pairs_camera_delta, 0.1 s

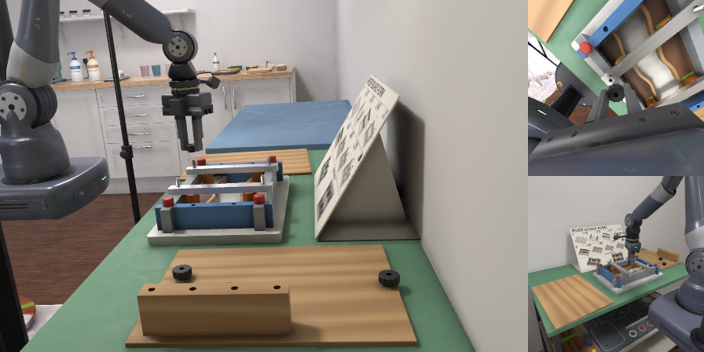R -170 -72 1123, 7 96 28, 88 7 -47, 29. Base. Camera 379, -7 -96 -28

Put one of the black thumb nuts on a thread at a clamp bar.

position x=+0 y=+8 z=+16 rotation rx=+0.7 ry=-1.4 rz=-0.6 grip=-28 | base forward=+0 left=+0 turn_left=+0.0
